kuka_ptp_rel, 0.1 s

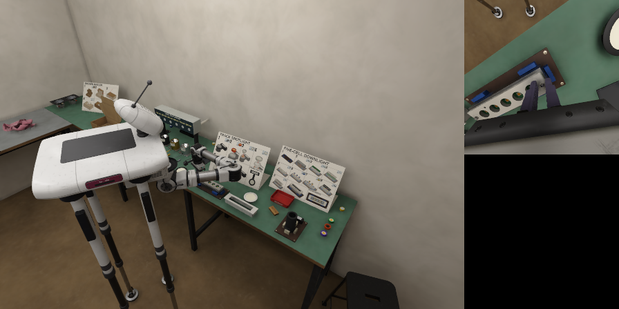R joints 18 89 -95 129 -94 86 101, 493 270 61, 0 0 -100, -19 98 0, 16. Torso joints 667. Base. Camera 99 -1138 1247, 34 75 -57, 91 -42 0

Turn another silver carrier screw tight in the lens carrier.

PTP_REL {A1 -0.16, A2 0.39, A3 -0.21, A4 0.00, A5 0.20, A6 -0.43, A7 -11.99}
